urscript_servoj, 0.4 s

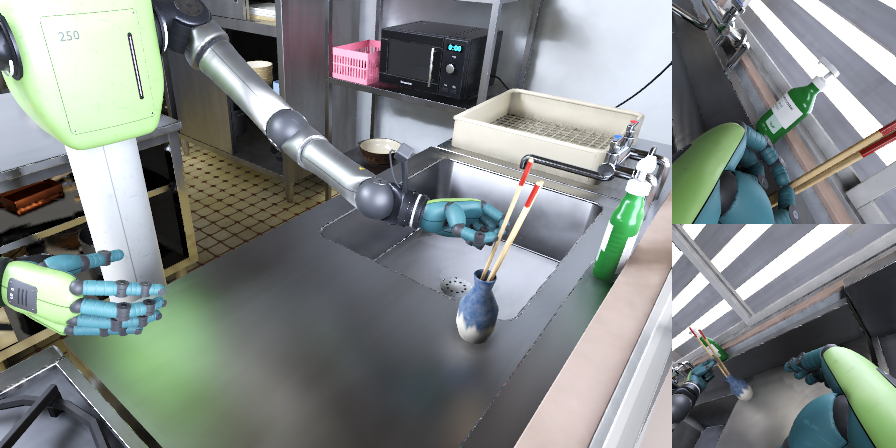R joints 22 22 6 94 80 -67 28, 599 -201 1044, 3 96 -29, 100 -3 1, 96, tips 15 -12 123, 21 106 124, 4 106 125, -13 107 122, -28 104 102. L joints 52 12 -35 46 -46 -38 169, 869 265 1009, 96 -24 -13, -24 -97 2, 0, tips 18 -36 108, 20 -51 106, 7 -45 65, -10 -42 57, -21 -41 52. Camera 1131 -377 1418, -60 61 -51, 71 70 1
servoj([0.3840, 0.3862, 0.1016, 1.6388, 1.4021, -1.1631, 0.4802]) # right
rq_move(0) # right
set_thumb([0.015, -0.012, 0.123]) # right
set_index([0.021, 0.106, 0.124]) # right
set_middle([0.004, 0.106, 0.125]) # right
set_ring([-0.013, 0.107, 0.122]) # right
set_little([-0.028, 0.104, 0.102]) # right
servoj([0.9117, 0.2071, -0.6153, 0.7954, -0.8048, -0.6717, 2.9452]) # left
rq_move(255) # left
set_thumb([0.018, -0.036, 0.108]) # left
set_index([0.020, -0.051, 0.106]) # left
set_middle([0.007, -0.045, 0.065]) # left
set_ring([-0.010, -0.042, 0.057]) # left
set_little([-0.021, -0.041, 0.052]) # left

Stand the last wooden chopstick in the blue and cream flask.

servoj([0.8979, 0.1946, -0.6183, 0.7443, -0.8807, -0.6494, 3.0307]) # left
rq_move(254) # left
set_thumb([0.018, -0.041, 0.105]) # left
set_index([0.020, -0.050, 0.105]) # left
set_little([-0.021, -0.041, 0.053]) # left
